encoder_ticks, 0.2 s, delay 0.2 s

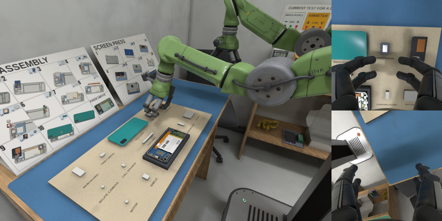R joints 1 -37 87 69 108 163 128, 418 -200 982, 0 2 -100, 93 -37 0, 126, tips 18 -74 147, 18 74 147, -18 74 147, -18 -74 147. L joints -11 1 49 51 143 107 -113, 590 110 866, 22 1 -98, 0 -100 -1, 44, tips 18 30 131, 18 -30 131, -18 -30 131, -18 30 130. Torso joints 753. Base. Camera 265 616 1239, 42 -74 -53, -87 -49 0
2060,1623,3032,2832,3276,3900,3503,126,18,-74,147,18,74,147,-18,74,147,-18,-74,147,1922,2057,2605,2631,3676,3267,761,44,18,30,131,18,-30,131,-18,-30,131,-18,30,130,753,0,0,2048

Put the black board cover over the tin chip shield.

2060,1621,3033,2833,3276,3900,3503,126,18,-74,147,18,74,147,-18,74,147,-18,-74,147,1842,2261,2469,2504,3701,3175,885,43,18,30,131,18,-30,131,-18,-30,131,-18,30,130,753,0,0,2048
